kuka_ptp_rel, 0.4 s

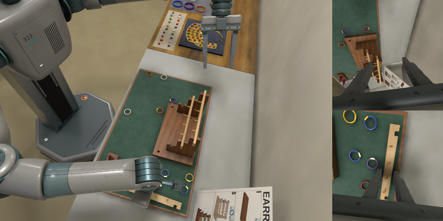R joints 96 32 -102 67 98 -84 -154, 751 -277 36, 0 0 -100, 14 -99 0, 33. L joints 96 36 -67 73 96 -83 146, 782 193 281, 34 -45 -82, 92 34 20, 82. Torso joints 575. Base. Camera 826 -407 828, -19 50 -84, 89 45 7

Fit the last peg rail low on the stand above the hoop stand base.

R: PTP_REL {A1 0.14, A2 -0.17, A3 -0.90, A4 -0.13, A5 0.52, A6 0.56, A7 -0.09}
R: GRIP(0.0)
